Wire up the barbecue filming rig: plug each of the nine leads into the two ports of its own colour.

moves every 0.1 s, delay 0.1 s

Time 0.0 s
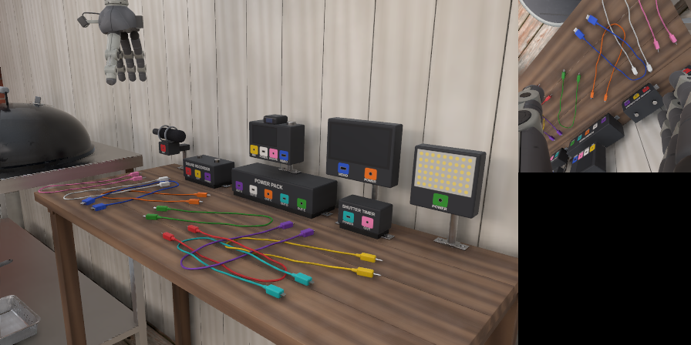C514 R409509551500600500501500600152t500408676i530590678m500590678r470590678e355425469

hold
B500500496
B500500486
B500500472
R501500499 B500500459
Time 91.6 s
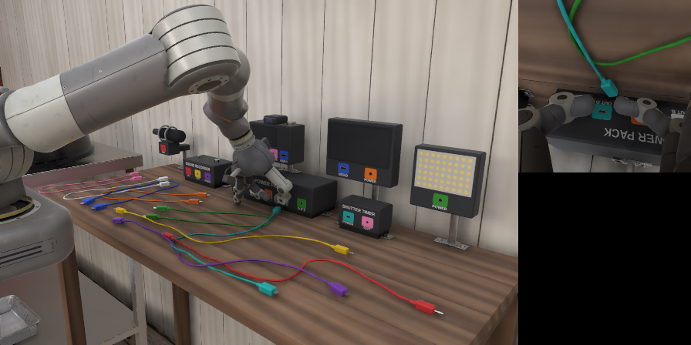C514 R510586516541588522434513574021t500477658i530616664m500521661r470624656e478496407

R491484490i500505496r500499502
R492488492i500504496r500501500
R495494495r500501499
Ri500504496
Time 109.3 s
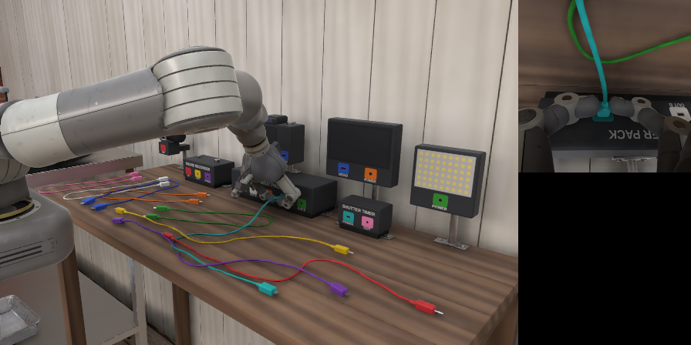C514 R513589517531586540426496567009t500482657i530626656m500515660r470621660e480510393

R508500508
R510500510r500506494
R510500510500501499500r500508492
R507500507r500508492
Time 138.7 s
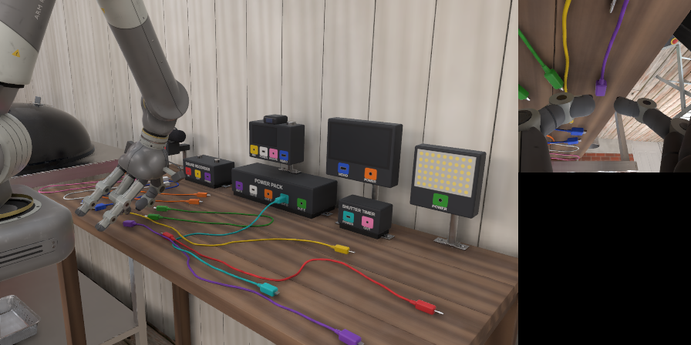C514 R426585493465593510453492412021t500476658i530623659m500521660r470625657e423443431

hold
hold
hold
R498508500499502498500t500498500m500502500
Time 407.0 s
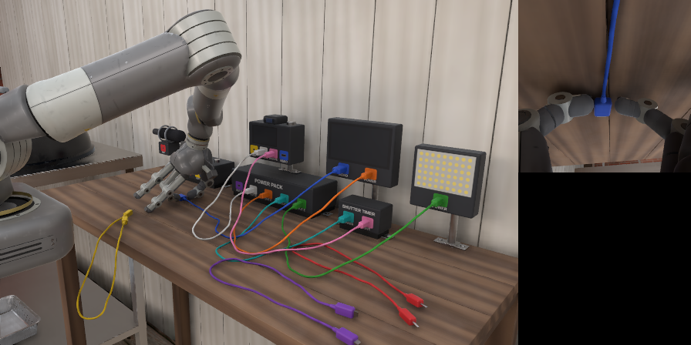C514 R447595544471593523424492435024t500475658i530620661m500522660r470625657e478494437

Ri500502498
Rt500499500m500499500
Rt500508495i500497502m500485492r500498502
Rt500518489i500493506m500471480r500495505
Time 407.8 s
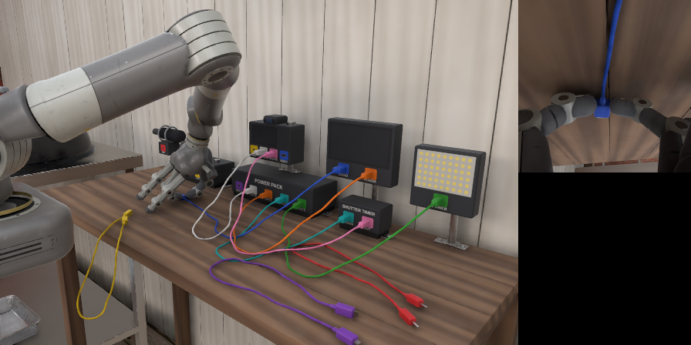C514 R447594544471593523424492435014t500478658i530616664m500516658r470615664e478494437

R500493500i500492505r500492505
R500487500t500526482i500492505m500464473r500492505
R500484500t500523484i500492505m500467476r500492505
R500489500i500492505r500492505
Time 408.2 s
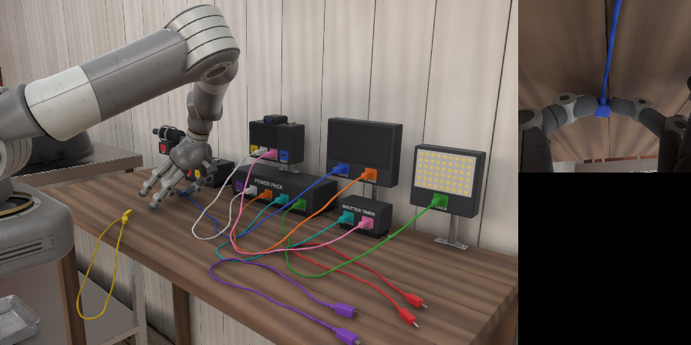C514 R447590544471593523424492435014t500479659i530607670m500516660r470606671e477493437

Ri500492505r500493504
hold
hold
Ri500509494r500508495
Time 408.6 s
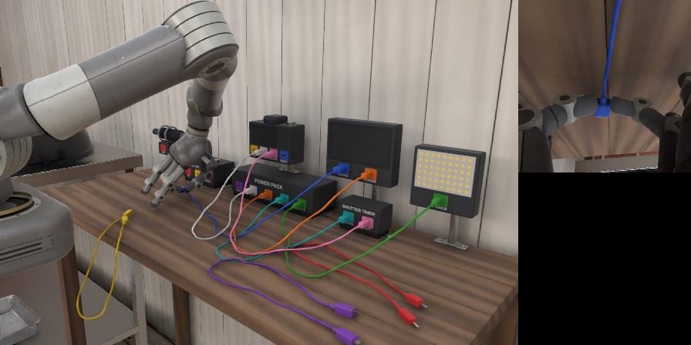C514 R447589544471593523424492435014t500479659i530599675m500516660r470599675e477491436

Ri500521486r500522485
Ri500523484r500524484
Ri500519485r500520485
hold
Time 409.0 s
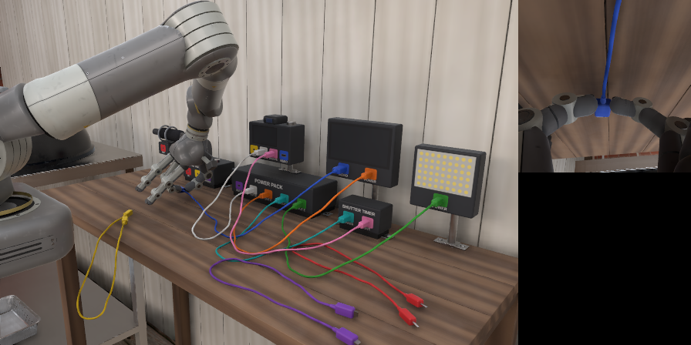C514 R447589544471593523424492435014t500479659i530619662m500516660r470620661e477491436

hold
hold
hold
hold
R502487493500502500500
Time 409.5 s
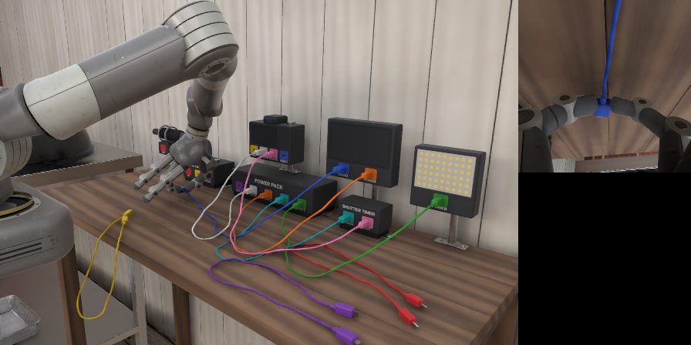C514 R447589544471593523424492435014t500479659i530626655m500516660r470626656e477491436

R505473486500507500500e495483477
R510462476500518500500e489471462
R515456470501529499500e479459450
R519456465501534499500
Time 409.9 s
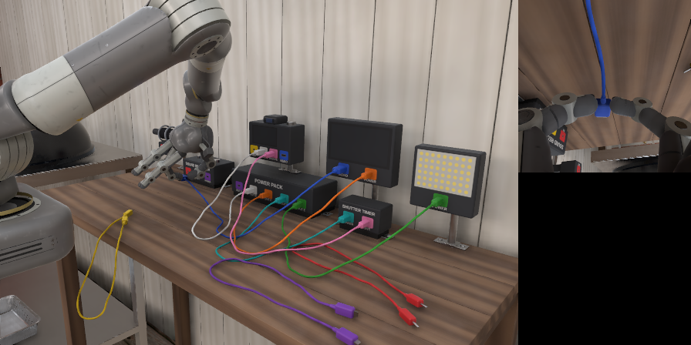C514 R449578539475593527416493447014t500479659i530626655m500516660r470626656e474483426

R523461462500534500500
R530467462500534500500
R537473463500534499500
R543480466500534499500
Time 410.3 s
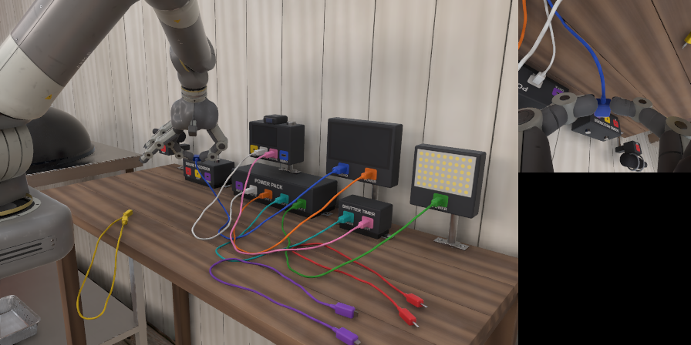C514 R462559520496593537400495504014t500479659i530626655m500516660r470626656e457464404

R548486470500534499500
R551491473499533499500
R553494476499532499500
R551503489499524499500
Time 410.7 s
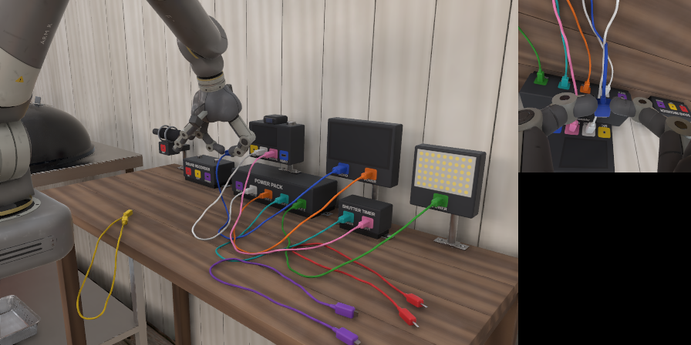C514 R484553507516593533415496553014t500479659i530626655m500516660r470626656e442453398

R546513502499515499500e517506521
R535514513499507499500
R522509516
R509504511
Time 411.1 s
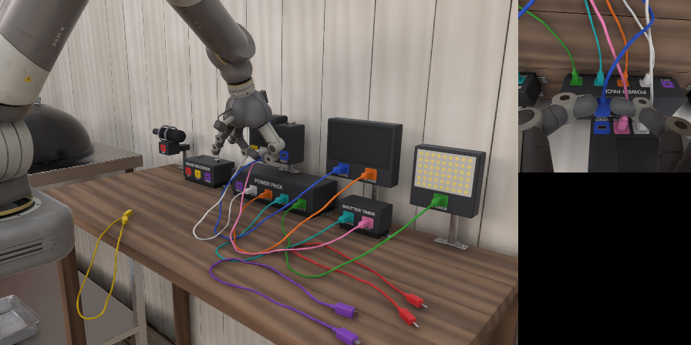C514 R503557508523593528428496569014t500479659i530626655m500516660r470626656e446454405

hold
hold
hold
R500500501
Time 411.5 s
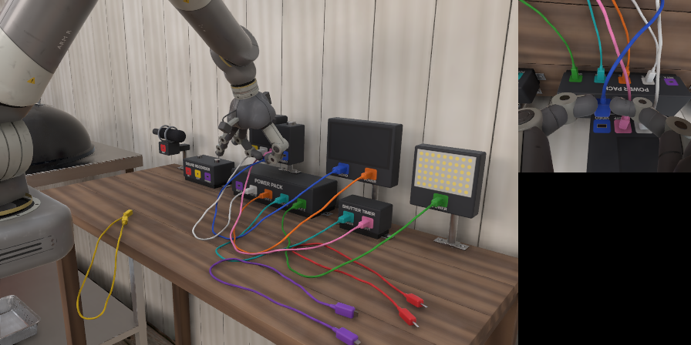C514 R504558509523593528428497569014t500479659i530626655m500516660r470626656e448455408

R500500501
R503500505
R509500512501500499500
R512500514
R510500510
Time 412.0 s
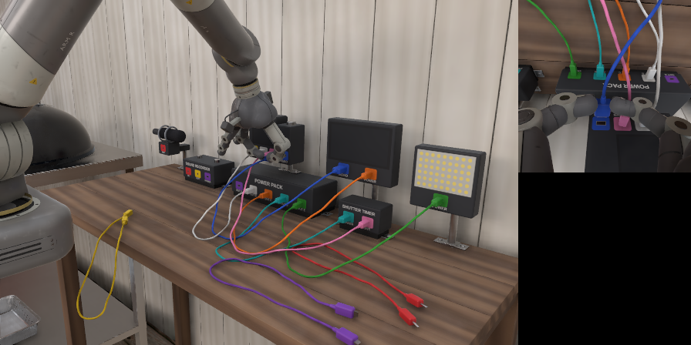C514 R506558512524593529428497569014t500479659i530626655m500516660r470626656e450456409

R506500506
R504500504
R503499504
R502499503
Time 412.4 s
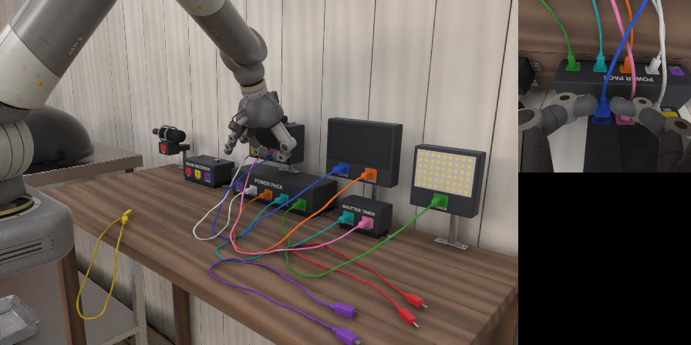C514 R509558515524593529428497569014t500479659i530626655m500516660r470626656e453458412

R502500502
R502500502
hold
hold
R503500503
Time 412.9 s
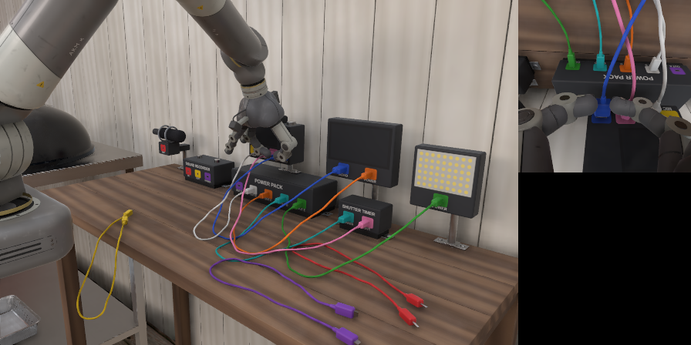C514 R509558516524593529428497569014t500479659i530626655m500516660r470626656e453459413

R505501504
R506501505
R507501507501499500500
R507501507
